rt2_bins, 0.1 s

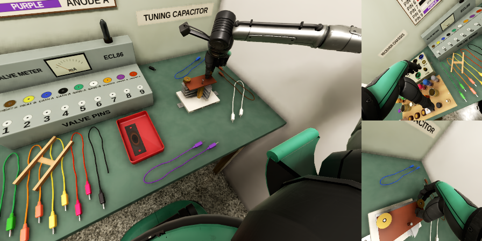R 507 -380 903, 0 1 -100, 67 -74 0, 28, tips 14 25 124, 24 68 125, 6 68 125, -10 41 59, -22 40 53. L 320 378 1071, 0 0 -100, -100 0 0, 96, tips 15 12 123, 21 -106 124, 4 -106 125, -13 -107 122, -28 -104 102. Base. Head -28 47. Camera 134 -37 1261, 49 -32 -81, -46 -89 7

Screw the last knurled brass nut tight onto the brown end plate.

0 128 128 128 128 129 168 180 128 128 128 128 128 128 128 128 128 128 128 130 128 128 129 128 128 128 128 128 128 0 128 128 128 128 128 128 128 128 128 128 128 128 128 128 128 128 128 128 128 128
